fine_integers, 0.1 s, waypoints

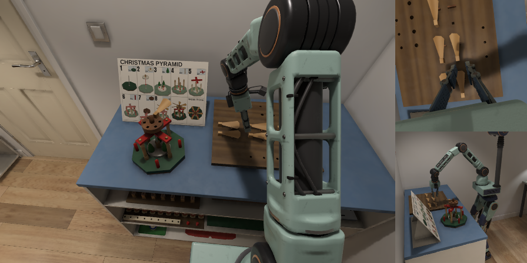R 565 -14 111, 1 -32 -95, -99 -11 3, 26. Base. Head 5 48. Camera -2 142 680, 67 6 -74, 9 -100 0
56481,-1392,11061,21522,-19150,3261,2617,0,0,0,893,8386

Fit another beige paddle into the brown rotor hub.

57798,-4888,8461,20356,-20173,3061,2618,36,-44,0,892,8371
